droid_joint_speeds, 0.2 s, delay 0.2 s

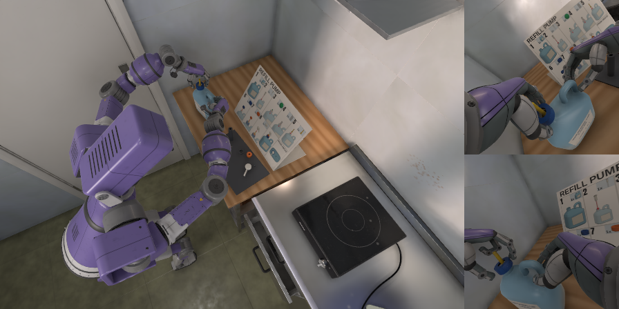R joints 102 -12 -82 58 -135 26 -85, 563 352 949, -14 86 -50, 99 17 1, 22, tips 15 28 125, 21 65 126, 4 65 125, -12 66 122. L joints 80 74 -31 86 81 -72 -7, 545 460 975, -1 1 -100, -98 20 1, 48, tips 15 -15 124, 24 -78 125, 6 -78 125, -10 -41 63. Torso joints 374. Base. Camera 321 -403 1870, 18 43 -88, 88 -47 -5

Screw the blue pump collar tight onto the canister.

[0.00, 0.00, 0.00, 0.01, 0.00, 0.00, 0.00, 0.77, 0.000, 0.000, 0.000, 0.000, 0.000, 0.000, 0.000, 0.000, 0.000, 0.000, 0.000, 0.000, 0.30, -0.45, -0.18, 0.20, -1.20, -1.20, 2.00, 0.49, 0.000, 0.000, 0.000, 0.000, 0.000, 0.000, 0.000, 0.000, 0.000, 0.000, 0.000, 0.000, 0.000, 0.000, 0.000, 0.00]
